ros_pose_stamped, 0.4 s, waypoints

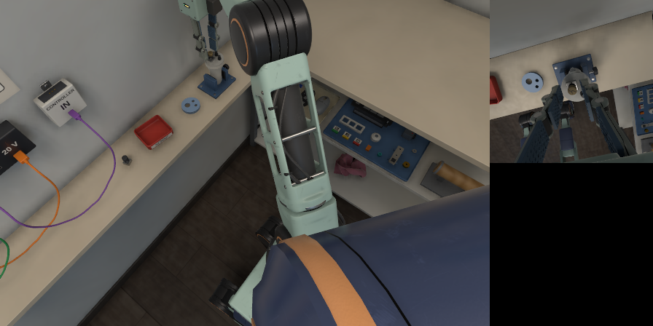R 535 -295 146, -1 0 -100, 0 -100 0, 32. Base. Camera 44 178 756, 28 -37 -89, -79 -61 0
pose: {position: {x: 0.5352, y: -0.2953, z: 0.1456}, orientation: {x: 1.000, y: -0.002, z: -0.003, w: 0.002}}
gripper: {position: 0.0315}
base: {forward: 0.0000, left: 0.0000, turn_left: 0.000}

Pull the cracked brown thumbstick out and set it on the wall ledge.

pose: {position: {x: 0.5350, y: -0.2956, z: 0.1410}, orientation: {x: 1.000, y: -0.003, z: -0.003, w: 0.002}}
base: {forward: -0.0002, left: 0.0001, turn_left: 0.000}
